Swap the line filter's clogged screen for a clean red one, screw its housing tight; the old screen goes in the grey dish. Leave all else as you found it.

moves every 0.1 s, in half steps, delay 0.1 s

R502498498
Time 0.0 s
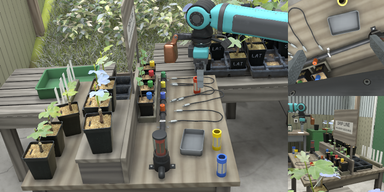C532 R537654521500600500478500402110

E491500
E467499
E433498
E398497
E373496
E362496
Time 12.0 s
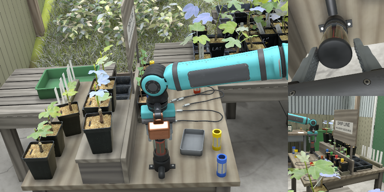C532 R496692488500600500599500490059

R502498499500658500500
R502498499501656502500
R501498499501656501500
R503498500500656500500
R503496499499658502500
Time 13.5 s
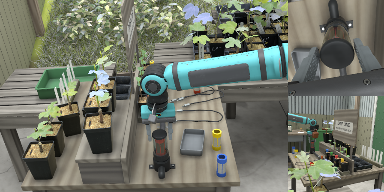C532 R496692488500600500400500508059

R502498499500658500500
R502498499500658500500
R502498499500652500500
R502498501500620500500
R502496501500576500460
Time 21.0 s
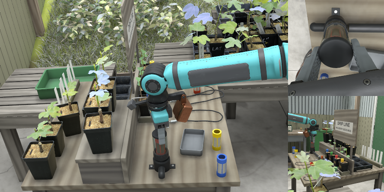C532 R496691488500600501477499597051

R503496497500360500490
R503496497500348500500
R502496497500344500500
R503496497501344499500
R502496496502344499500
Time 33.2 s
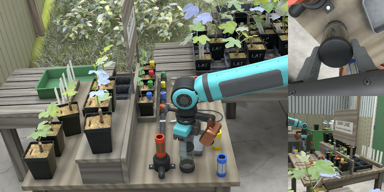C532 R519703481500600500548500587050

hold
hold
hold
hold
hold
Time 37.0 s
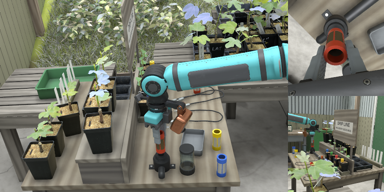C532 R497690488500600500548500587033

R548442540500514500500
R572462562500522500500
R593490579500530500500
R603512591500532500500
R604534591500534500500
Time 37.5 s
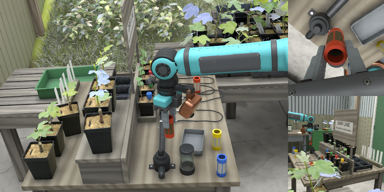C532 R507683497500600500558500581033

R602550588500532500500
R592566580502530499500
R579576566501524499500
R555572547501518499500
R533560526
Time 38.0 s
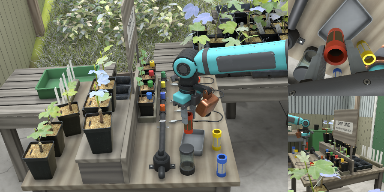C532 R526696514500600500574500567033

R518536510
hold
hold
R501498498
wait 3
R498512499
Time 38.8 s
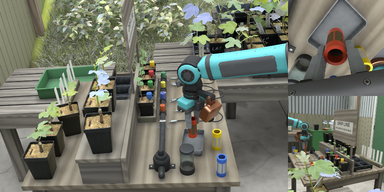C532 R528700515500600500575500566033

R498528499
R498544499
R500552500
R501546498
R501538498
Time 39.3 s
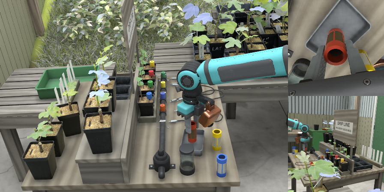C532 R527708515500600500575500566033

R501522498
R501512498500500500515
hold
hold
hold
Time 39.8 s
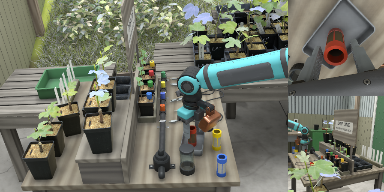C532 R527711515500600500575500566048

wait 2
R501484498
R503466500
R502440501
R505420510
R508414536500506500500
R513418570500510500500
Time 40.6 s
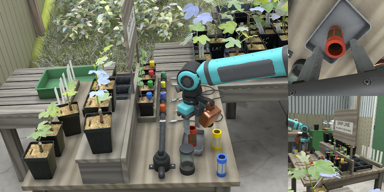C532 R527705516500600500575500566048

R519434604500516500500
R523452629500518500500
R525468641502520501500
R526478648502522501500
R527482650502522501500
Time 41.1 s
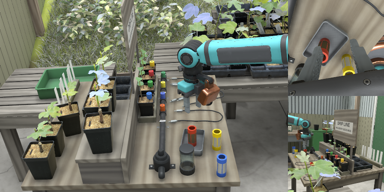C532 R530693534500600499581500559048

R528488652501522498500
R529490651501522498500
R528494652503522499500
R528494651502522501500
R528496650502522501500
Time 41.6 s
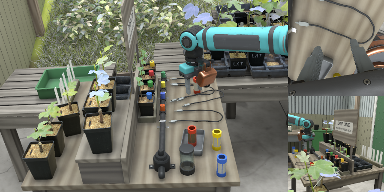C532 R535690563500600499588500547048

R528498649502522501500
R529502651503522499500
R529508650503522499500
R527516647501520498500
R525532636500518500500
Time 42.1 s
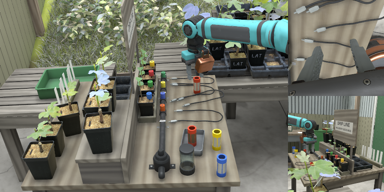C532 R540691592500600500594500533048

R522546616500516500500
R516552580502512501500
R510546546
R505532520
hold
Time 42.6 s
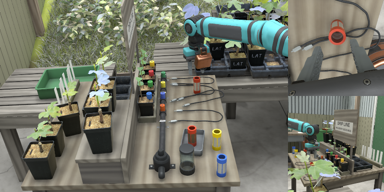C532 R543699613500600499597500524048

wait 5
R501496496
hold
hold
R501504496
R501516496
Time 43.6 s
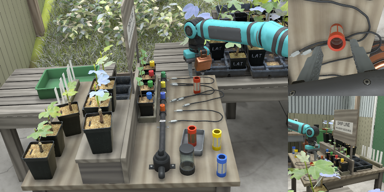C532 R544701614500600500597500523048

R501534496
R503548497
R503552497
R503548497
R501536496
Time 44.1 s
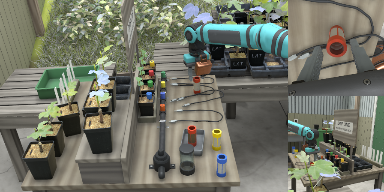C532 R544708614500600500597500523048

R500524498500500500460
R500514498500500500460
R502506499500500500462
hold
hold
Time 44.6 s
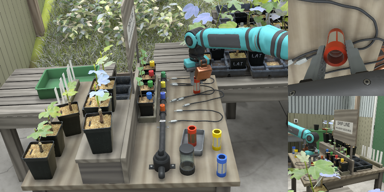C532 R544713614500600500597500523032

hold
hold
R500490498
R500472498
R501442496
R500414490
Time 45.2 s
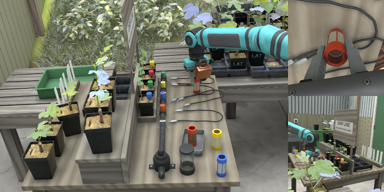C532 R543710614500600500597500523032

R491404467500498500500
R480408438500494500500
R465422405500490500500
R457436380500486500500
R452450366500484500500
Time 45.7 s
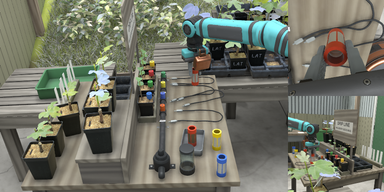C532 R540696605500600500597500526032

R450460358500484500500
R448468355500484500500
R447472352499484502500
R448474353499484502500
R448476353497482501500
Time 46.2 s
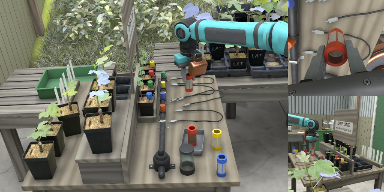C532 R530689578500600501593500536032

R446476354498482499500
R447478354498482499500
R446478353500484500500
R447478352499484502500
R447478352499484502500
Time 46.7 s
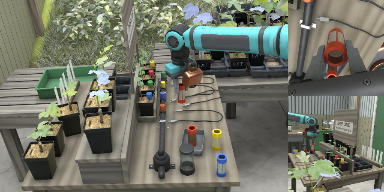C532 R520685550500600501589499547032

R448480352499484502500
R447482353497482501500
R447482353500482500500
R446484351500482500500
R446486352500484500500
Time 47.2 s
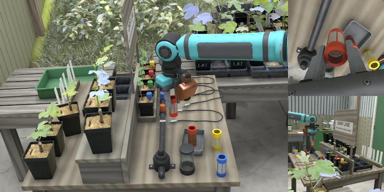C532 R509682523500600501583500556032

R447494352499484502500
R447502355497484500500
R451518366497484500500
R457534383497486500500
R470544416499490502500
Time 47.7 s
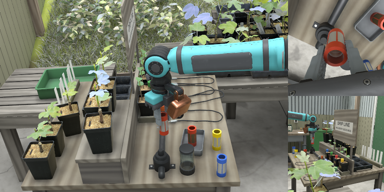C532 R499682495500600501576499565032

R482544450
R493532478
hold
hold
hold
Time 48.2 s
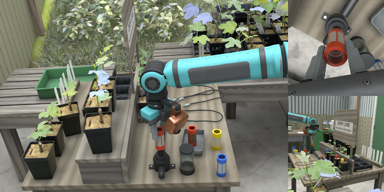C532 R496689487500600500574500567032

hold
R503498500
hold
hold
R503498503
hold
hold
R503498500
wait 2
R503506500
R503516500
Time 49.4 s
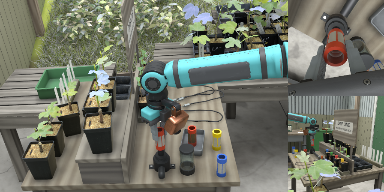C532 R496689487500600500574500567032

R503524500
R503530500
R501532501
R503534500
R503534500
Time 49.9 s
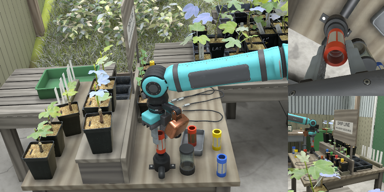C532 R496694487500600500574500567032

R503536500
R503532500
R503528500
R503530500500500497500
hold
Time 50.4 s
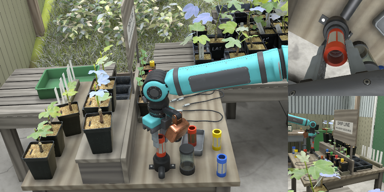C532 R496697487499600500574501567032

hold
R503518500
R503506500
R503500500
R503498500
R503496500
hold
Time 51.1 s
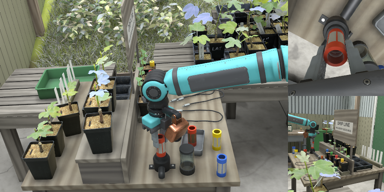C532 R496697487500600500574500567032

hold
hold
hold
R504496498500500500535
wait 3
R500498500
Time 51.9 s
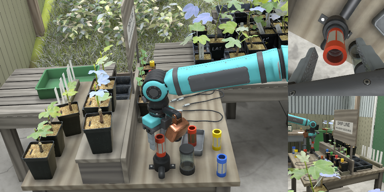C532 R496697487500600500574500567067

hold
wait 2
R503486500
R503470500
R503446500
R507428498500498500500
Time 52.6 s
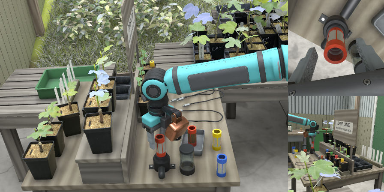C532 R496695487500600500574500567067

R528426493500494500500
R550434486500488500500
R583464478500482500500
R604496471500478500500
R605534471500478500500
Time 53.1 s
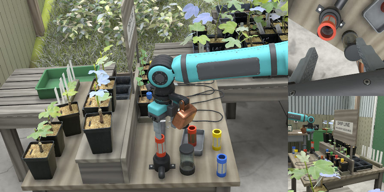C532 R504684485500600500570500572067

R593558475500482500500
R563564484500488500500
R536556490
R517534496
R506518498500498500500
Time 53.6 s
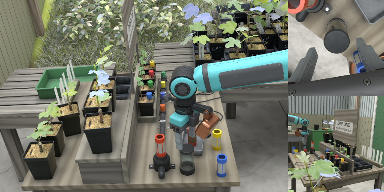C532 R518694482500600500562500578067

hold
hold
hold
R503510498
R503524498
R503542498
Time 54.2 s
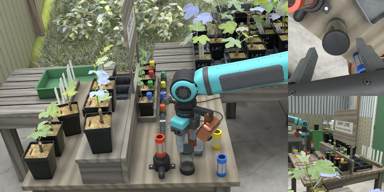C532 R518696481500600500562500579067

R502550499
R503546500
R503536500500500500460
R503522500500500500460
R502510499500500500460
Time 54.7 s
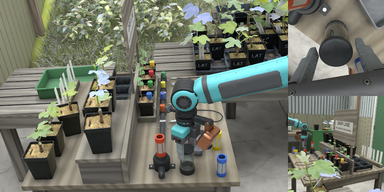C532 R518705481500600500562500579053

R502506499500500500490
R502506499500500500490
R502506499500500500490
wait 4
R502494499
R502478499
R502448499
R500412500500498500500
R497384500500496500500
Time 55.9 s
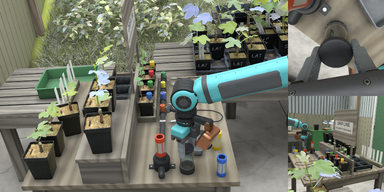C532 R518703481500600500562500579051

R491368502500492500500
R481364505500490500500
R469364509500488500500
R449378515500486500500
R431398520500484500500
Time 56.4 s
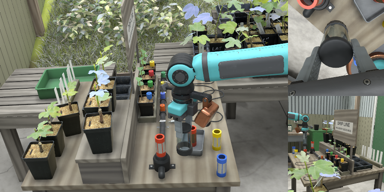C532 R516680482500600500558500581051

R415430525500484500500
R408462527500484500500
R419488525
R440502520501492502500
R468504512
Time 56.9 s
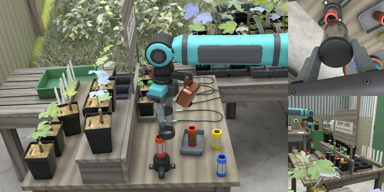C532 R501666486501600499550500587051

hold
R497498502
hold
hold
hold
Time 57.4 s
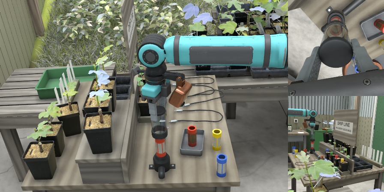C532 R496667488500600500548500588051

R502506499
R502516499
R502534499
R503552501
R503570501
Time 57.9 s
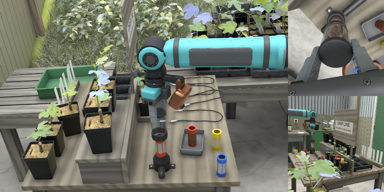C532 R496670488500600500548500588051

R503580501
R502578499
R502566499
R503552498
R503540501
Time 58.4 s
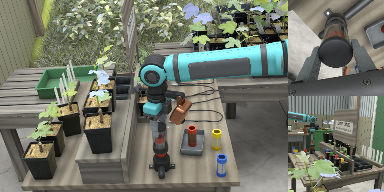C532 R496685488500600500548500588051

R503532501
R503524501500502500500
R502514499500510500500
R502506499500522500500
R503500498500542500500
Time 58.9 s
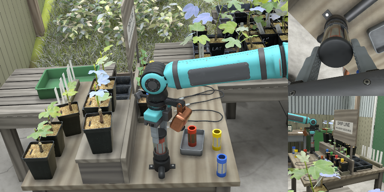C532 R496691488500600500550500587051

R503500498500564500500
R503500498500594500500
R503500500500620500500
R503500500500640500500
R503500500500648500500
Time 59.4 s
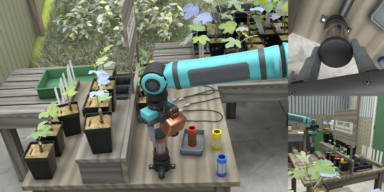C532 R496691488500600500586500550051

R503500499500650500500
R504500499500650500500
R504500500500652500500
R504500499500652500500
R504500500500652500500
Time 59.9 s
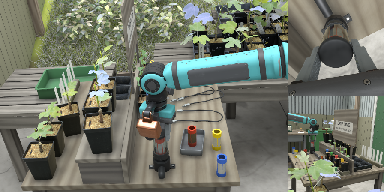C532 R496691488500600500590500456051

R504500500500652500500
R506500500500652500500
R506500499500652500500
R504500500500652500500
R506500499500652500500
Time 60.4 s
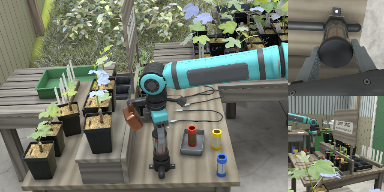C532 R495691488500600500502500400051

R506500498500652500500
R506500499500650500500
R506500498500650500500
R506500498500650500500
R506500497500652500500
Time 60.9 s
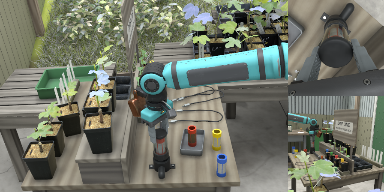C532 R496691488500600500423500436051

R506498499500652500500
R505498498500652500500
R505498497500652500500
R504498498500652500500
R505498497500652500500
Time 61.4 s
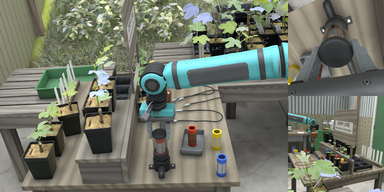C532 R496691488500600500404500529051

R505498496500652500500
R505498497500648500500
R503498497500630500500
R504498498500606500500
R503498497500570500500
